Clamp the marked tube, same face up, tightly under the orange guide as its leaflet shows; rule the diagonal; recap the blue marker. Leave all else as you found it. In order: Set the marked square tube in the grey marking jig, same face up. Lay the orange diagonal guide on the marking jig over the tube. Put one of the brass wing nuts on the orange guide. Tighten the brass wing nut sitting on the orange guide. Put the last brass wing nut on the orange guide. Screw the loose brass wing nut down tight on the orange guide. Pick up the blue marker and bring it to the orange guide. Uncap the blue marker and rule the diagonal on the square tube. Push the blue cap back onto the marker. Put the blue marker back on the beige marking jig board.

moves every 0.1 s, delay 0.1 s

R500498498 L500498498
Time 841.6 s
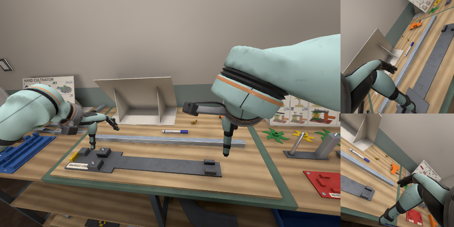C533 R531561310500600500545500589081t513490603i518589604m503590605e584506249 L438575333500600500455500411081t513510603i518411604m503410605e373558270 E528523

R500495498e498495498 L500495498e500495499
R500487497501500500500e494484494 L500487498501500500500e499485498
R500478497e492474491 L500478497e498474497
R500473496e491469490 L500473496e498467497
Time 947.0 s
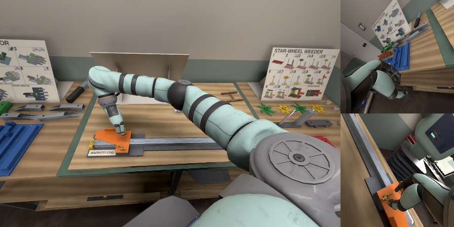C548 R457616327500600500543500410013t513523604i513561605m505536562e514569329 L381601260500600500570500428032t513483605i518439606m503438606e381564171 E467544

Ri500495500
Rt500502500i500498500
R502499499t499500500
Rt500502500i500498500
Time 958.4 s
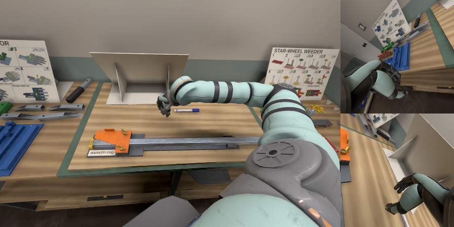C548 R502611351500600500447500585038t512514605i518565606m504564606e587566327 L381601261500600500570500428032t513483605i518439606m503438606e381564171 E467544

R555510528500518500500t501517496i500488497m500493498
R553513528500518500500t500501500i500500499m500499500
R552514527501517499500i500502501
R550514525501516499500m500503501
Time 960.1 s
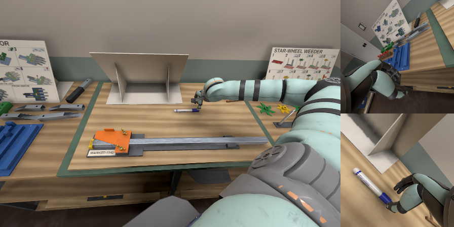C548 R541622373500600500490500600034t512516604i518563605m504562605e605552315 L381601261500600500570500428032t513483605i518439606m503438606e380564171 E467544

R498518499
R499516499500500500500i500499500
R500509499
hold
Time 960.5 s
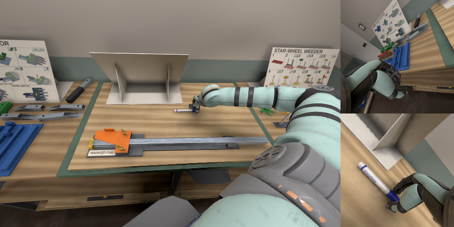C548 R540630373500600500490500599031t512517604i518561605m504562605e604558316 L381601261500600500570500428032t513483605i518439606m503438606e380564171 E467544

hold
Rt500503500i500497500m500497500
Rt500505500i500495500m500495500
Ri500495500m500495500
Rt500505500i500495500m500495500
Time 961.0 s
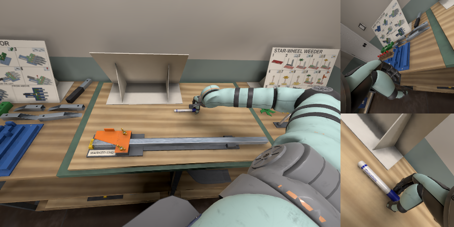C548 R540630373500600500490500599029t513518604i518560605m504560605e604559316 L381601261500600500570500428032t513483605i518439606m503438606e380564171 E467544

Rt500504500i500494500m500495500
Rt500504500i500494500m500495500
Rt500502500i500499500m500495500
Rt500501500i500498500m500499500
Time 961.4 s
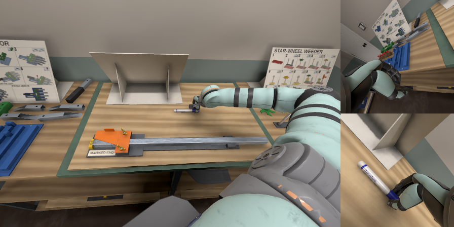C548 R540630373500600500490500599018t513523605i518554606m504554606e604559316 L381601261500600500570500428032t513483605i518439606m503438606e380564171 E467544

Rt501507498i500495498m500499499
Rt501512496i500491497m500498498
Rt501515496i499490497m500496498
Rt501514496
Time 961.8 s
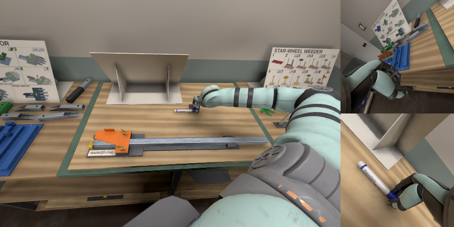C548 R540630373500600500490500599016t513524604i518553605m504553605e604559316 L381601261500600500570500428032t513483605i518439606m503438606e380564171 E467544

Ri499490497m500495498
hold
hold
R500486499 L504496503t500501500i500499500m500499500
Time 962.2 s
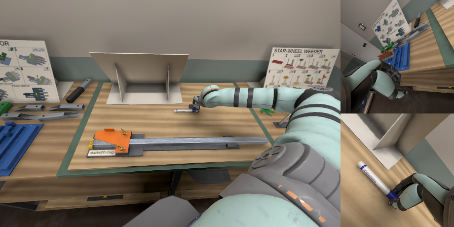C548 R540630373500600500490500599015t513525604i517552606m503553605e604559316 L381601261500600500570500428032t513483605i518439606m503438606e380564171 E467544

R499473499500499500500 L509493507500501500500
R493469497500495501500 L515490513502505499500
R484470495499490502500 L520488519504510498500
R475476492498482504500 L525487524507519496500
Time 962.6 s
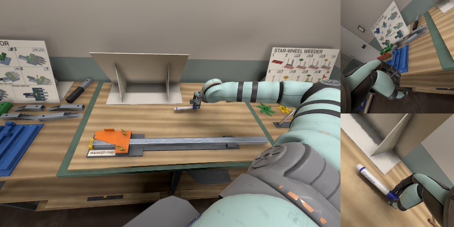C548 R539621373499600500486500599015t513525604i517552606m503553605e604553315 L385599264501600501567500426033t513483605i518438606m503437606e379565175 E467544

R469482490498475505500 L528487527510526494500
R465485489498472506500 L530486528511529493500e504525515
R463487489498471507500 L531486529511529493500e504527521
R461488489498470507500 L531487530512529492500e505526526
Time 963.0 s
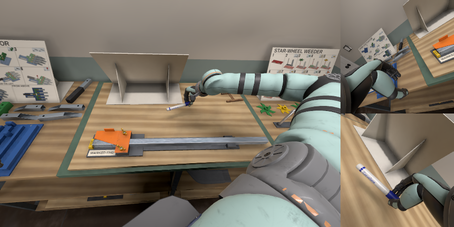C548 R526613368494600496454501589015t513525604i517552606m503553605e603550317 L397594277510599511538506408033t513484605i518438606m503437606e379573182 E467544

R461489489498470507500 L531489531512530492500e506525530
R461490489498471507500 L531491531512530493500e509525534
R461492488498471506500 L533493531512529493500e512524539
R460493487498472506500 L536495533511527493500e514522544
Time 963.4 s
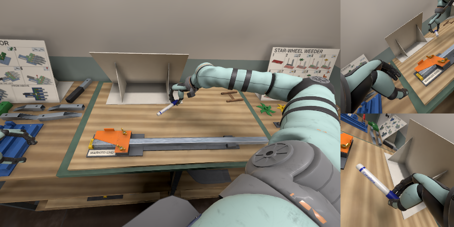C548 R511609364489599490424498565015t513525604i517552606m503553605e598556321 L409589289525595518501518402033t513484605i518438606m503437606e382583195 E467544

R459494487498473506500 L539498536510524494500e518520550
R458495487498474506500 L543502539509523494500e523518552
R457496487498474506500 L546506540509522494500e529516553
R457498487499474506500 L547509540509521495500e534513553
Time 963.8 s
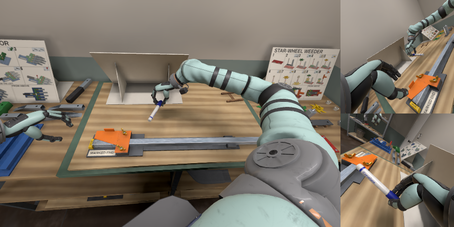C548 R491607358487597481403491524015t513525604i517552606m503553605e584567329 L428589307543588518462535414033t513484605i518438606m503437606e389591215 E467544

R457499487499474506500 L547511539509521495500e537509552
R458499486498474506500 L546512539508521495500e540502552
R460499487499476505500 L544512537508520496500e542495550
R466499489500481504500 L537509530507516496500
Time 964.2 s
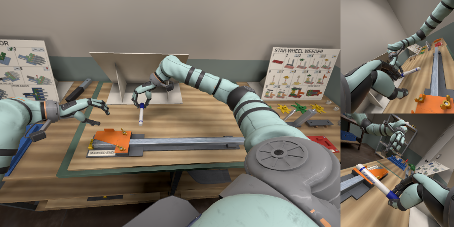C548 R472607352488595472403483484015t513525604i517552606m503553605e562575334 L449594325555583511440548436033t513484605i518438606m503437606e404594238 E467544

R475499491499486503500 L528506522505511497500
R487498494500492502500 L516502511503506499500
R496498497 L505500502
hold
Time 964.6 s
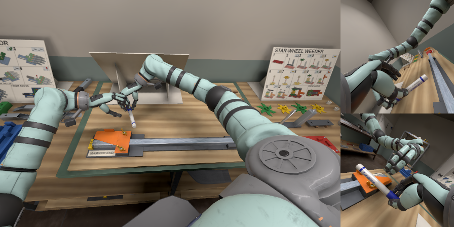C549 R461607348490594469410478463015t513525604i517552606m503553605e547576334 L461597335560580506432555452033t513484605i518438606m503437606e417590252 E467544

hold
Rm500496499
hold
hold
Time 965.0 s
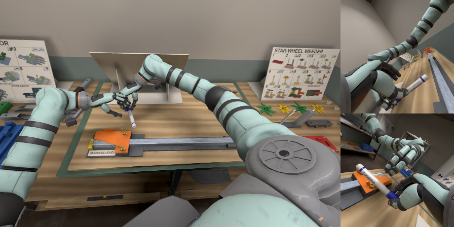C548 R461607348490595469410478463015t513525604i517552606m503553605e547576335 L461597335560580507432555452033t513484605i518438606m503437606e417590252 E467544

hold
hold
L504508499504502501500t500497499i500503499m500502499
L508517499508503502500t501491499i500506499m500503499
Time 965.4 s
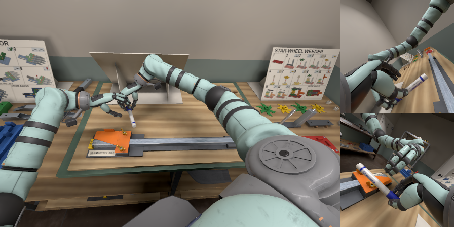C549 R461607348490595469410478463015t513525604i517552606m503553605e547576334 L461597335560580507432555452033t513484605i518438606m503437606e417590252 E467544

L511518500506502501500t500496500i500503500m500502500
L511515500t500492499i500505500m500503500
L507508499t499503500i500498500m500500501
Li500498500
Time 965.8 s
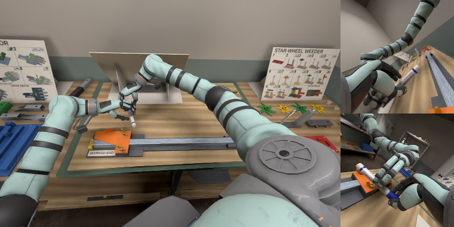C549 R461607348490595469410478463015t513525604i517552606m503553605e547576334 L466605336559580511430557458022t513477604i518443605m503440605e421594252 E467544

Lt500505501m500499500
Lt500499500i500502500m500504499
Lt500496500i500504500m500506499
Lt500495500i500505500m500505500
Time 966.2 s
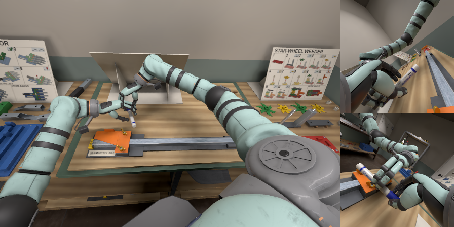C548 R461607348490595469410478463015t513525604i517552606m503553605e547576334 L466606336559580511430557458026t513480604i518442605m503441605e421594252 E467544

Lt500496500i500504500m500504500
Lt500497500i500504500m500504500
Lt500497500i500505500m500505500
Lt500497500m500505500
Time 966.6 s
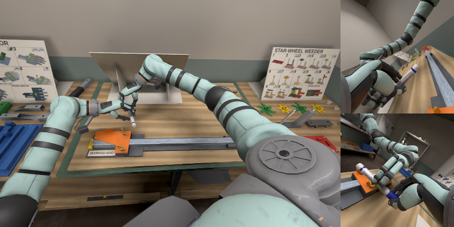C549 R461607348490595469410478463015t513525604i517552606m503553605e547576334 L466606336559580511430557458016t513475604i518447605m504447605e421594252 E467544

Lt500496500i500505500m500505500
Lt500501500i500505500m500500499
Lt500497499i500502499m500501499
Lt501491497i500504498m500503498
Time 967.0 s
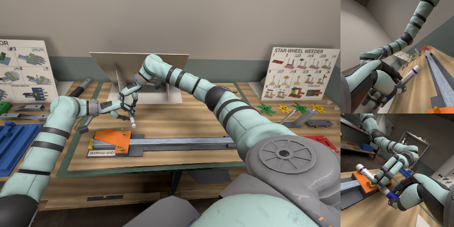C549 R461607348490595469410478463015t513525604i517552606m503553605e547576334 L466606336559580511430557458013t512475605i518451606m503450605e421594252 E467544

Lt502483495i500507497m500505499
Lt502483494i499509496m500506498
hold
Lt501485495i499510496
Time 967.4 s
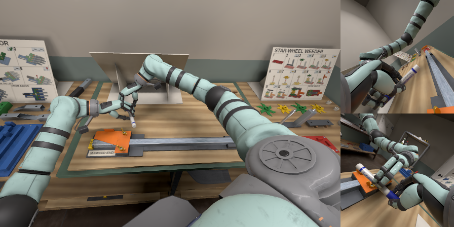C549 R461607348490595469410478463015t513525604i517552606m503553605e547576334 L466606336559580511430557458010t513473604i518451605m503450605e421594252 E467544

hold
Lm501506497
Rt500516495i500488496 Lt502482494i500512496m501507497
Rt501524491i499483493m501493497 Lt503477491i499515494m501509496
Rt502525490m501492497 Lt503476490
R500498499t502526490i499482493 Li499516493m500510496
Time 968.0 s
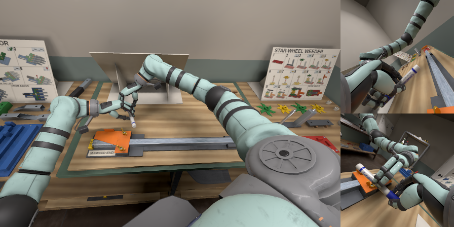C549 R461607348490595469410478463015t512525604i518552606m503553605e547576334 L466606336559580511430557458009t513473604i518451605m504450605e421594252 E467544

Rt503525490
R499498501
R498499502
R498499502
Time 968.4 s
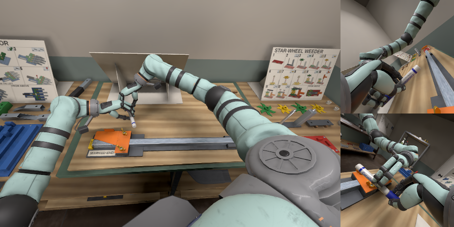C549 R461607349490594469410478463014t513525604i518552606m504552605e546576334 L466606336559580511430557458009t513472604i519451605m504451605e421594252 E467544

R498499503
R498499503
R498498502
R499498501
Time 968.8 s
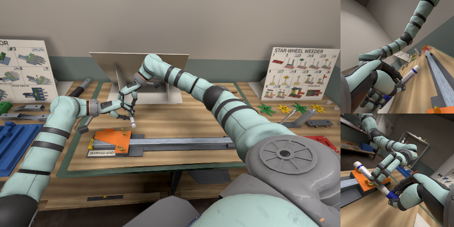C549 R460608350490594469410478463014t512525604i518552606m504553605e544576334 L466606336559580511430557458009t513473604i519452605m504451605e421594252 E467544

R499499501
hold
hold
hold
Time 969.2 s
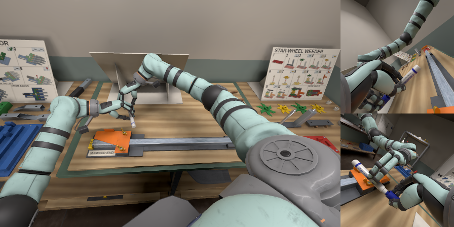C549 R459608351490595469410478463014t511525604i518551606m504553605e543576334 L466606336559580511430557458009t513473604i519452605m504451605e421594252 E467544

hold
hold
L500498498
Rt505525489m500491496
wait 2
R499498500t504522492i499484494m500492497 L504497489t503479492i498513495m500509496
R498498502t503520493i499486494m500493497 L506495480500499499500t503481493i498511496m500508496e490510485
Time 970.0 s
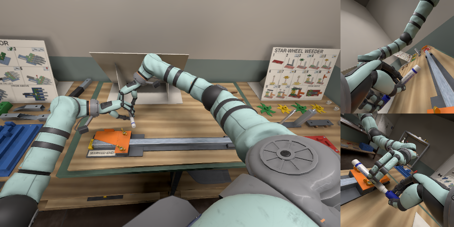C549 R459608351490595469410478463014t513525604i518552606m504552605e543576334 L466606336559580511430557458009t513473604i519452605m504451605e421594252 E467544

R498499502t502518494i499487495m500494498 L501493478499496494500t503483494i498510496e485512480
R498499502t502517494 L494492480497492488500t502484494i499510496m501507496
Rt502517495i498488496m500495498 L486492484495487481500t501485495i499510496m501506497
Rt502516495i499489496 L479491487494483475500i500509496
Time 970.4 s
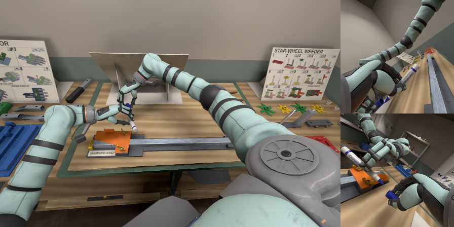C548 R459608353490595469410478463015t513525604i519551605m504552605e541575335 L467603328565575514438562452009t514473604i517451605m503452605e416601243 E467544

Ri499489496 L477491488493481473500i500509497
Rt502515495 L477491488493481472500t500486495m500505498
L477492488494481472500i499508497
Ri499490496 L478493488494480472500
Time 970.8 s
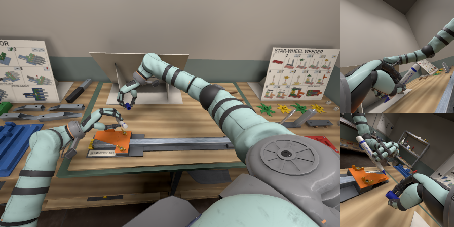C548 R459608353490595469410478463015t513524604i518552606m504552605e541575335 L458599324583548528480572434009t514473604i518451605m504451605e419613227 E467544

Rt502515496 L480495489494480472500e515519466
Rm500496499 L481498489493481473500
L479501488493481473500t500487496e518514468
L476504486494480472500e520512468
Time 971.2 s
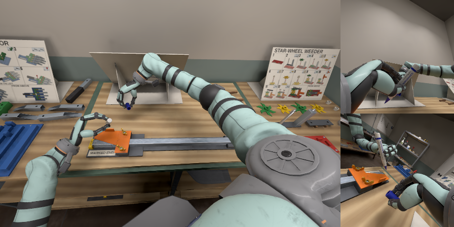C548 R459608353490595469410478463015t513524604i518551605m504552605e541575335 L449596320585517550530564429009t514473604i517451605m504451605e425621211 E467544

L474513485494480472500
L474520486494481473500
L478520488494483477500
L484517491495486482500
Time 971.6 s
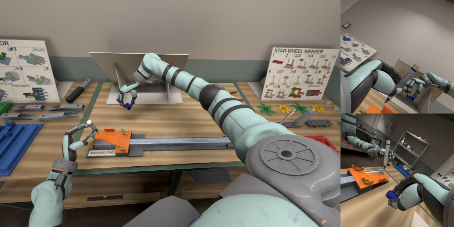C548 R459608354490595469410478463015t513524605i518552605m504552606e541575335 L437601314568491573570536439009t514473604i517451605m504451605e437626198 E467544

L491510495498492490500
L497503498
hold
Lt499487496
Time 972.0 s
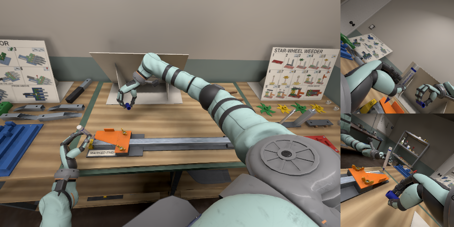C548 R458608354490595469410478463015t513524605i518552605m504552606e541575335 L432606312556483581582521447009t514473604i517451605m504451605e446628195 E467544

hold
L499501499501499502500
L497504500502499505500
L497505501502499506500
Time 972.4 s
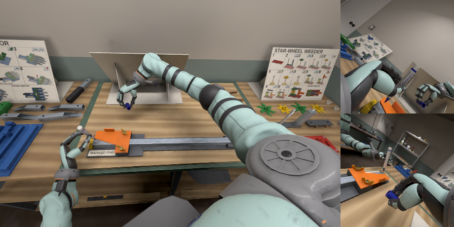C548 R459608354490595469410478463015t513524605i518552605m504552606e541575335 L432606312556484581582522448010t513473604i517451605m504451605e447628196 E467544

L498504501502499505500
L499503500
L499501500e499500502
L500500501e496500502
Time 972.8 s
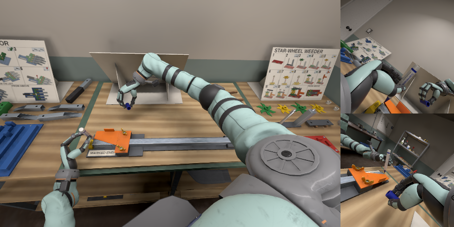C548 R458608354490595469410478463015t513524605i518552605m504552606e541575335 L430609313556485582581529450010t513473604i517451605m504451605e452628199 E467544

L501499501e496500502
L502500501e498500502
Le501499503
L502500500
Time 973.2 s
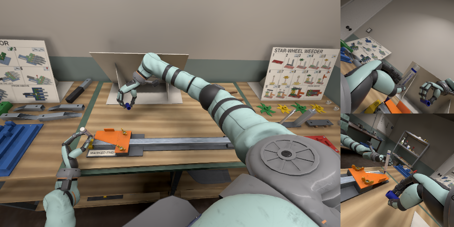C548 R459608354490595469410478463015t513524605i518552605m504552606e541575335 L431609314556485582581529450010t513473604i517451605m504451605e451628199 E467544

L503500499
L503500499
Rt503515496i499491498m500495498 L502500499
Li500507498m500506497
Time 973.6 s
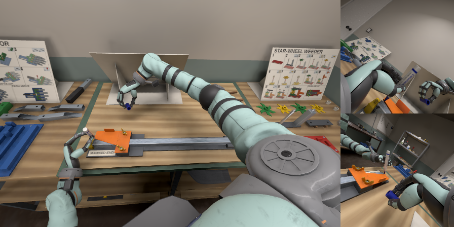C548 R458608354490595469410478463015t513524605i518552605m504552606e541575335 L432610314556485582581529450010t513473604i517451605m504451605e453628200 E467544

hold
Ri500489496
hold
L501499499
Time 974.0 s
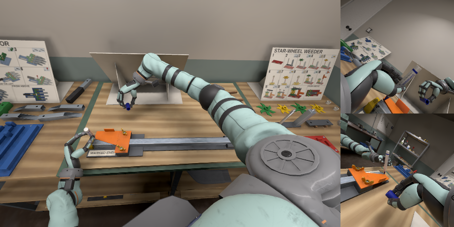C548 R458608354490595469410478463015t514525605i517553606m504552606e541575335 L432610314556485582581529450010t513473604i517451605m504451605e453628200 E467544

Rt500515496 L501500498e498501499
L502500498e496501499
L502500498e496500499
L503500499e498500499
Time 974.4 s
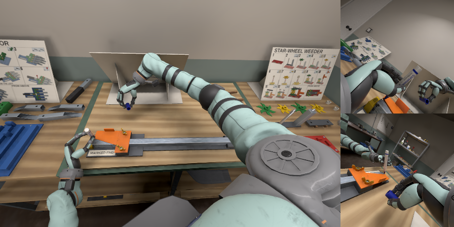C548 R458608354490595469410478463015t514524605i518552606m504552605e541575335 L433610314556485582581529450010t512473604i517451605m504451605e452628199 E467544

L503499498e499500499
L503499498e501500499
L504499498e502500500
L505499498e503500500
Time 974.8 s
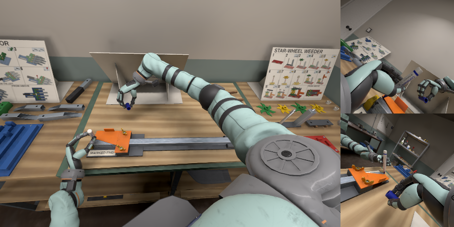C548 R458608354490595469410478463015t513524605i518552606m504552605e541575335 L434610314556486582581529450010t511473604i517451605m504450605e452628198 E467544

L505499498e503500500
L505498497e503500499
L506498497e502500499
L506499497e500500498
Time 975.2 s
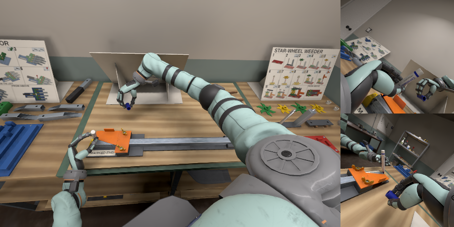C548 R458608354490595469410478463015t513524605i518552606m504552605e541575335 L436610313556486582581529450010t510473604i517452605m504450605e454628197 E467544

L506499497t504487496i500506498m500508496e500500498
L507499497e501500498
L507498498e502500499
L506498498e503500499
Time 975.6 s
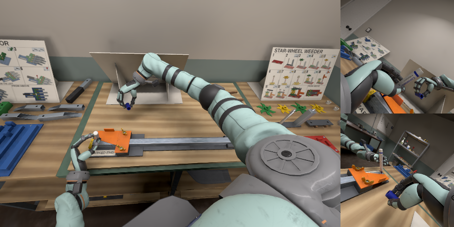C548 R458608354490595469410478463015t513524605i518552606m504552605e541575335 L439610312556486582581529450010t511473604i517452605m503450605e454628196 E467544

L506499497e502500498
Rt501515495i499491497 L507499497e501500498
L507499497e501500498
L506499497e501500498
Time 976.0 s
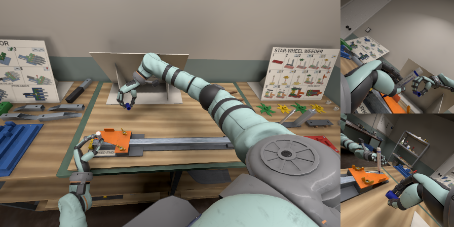C548 R458608354490595469410478463015t513524605i518552606m504552605e541575335 L441610312556486582581529450010t511473604i518452605m503450605e456628195 E467544

L506499497e502500499
L507499497e504499499
L507499497e503499499
L507499497e502500499
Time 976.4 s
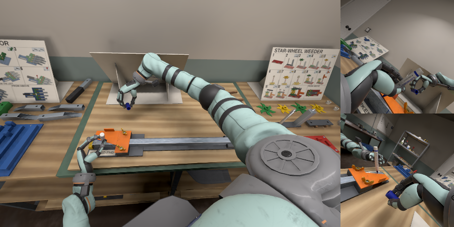C548 R458608354490595469410478463015t513524605i517552606m504552605e541575335 L444610311556486582581529450010t511473604i518452605m503450605e457628194 E467544

L506499497e501500499
L506498497t505486496e501500499
L507498497e504500499
L507499497e506500500
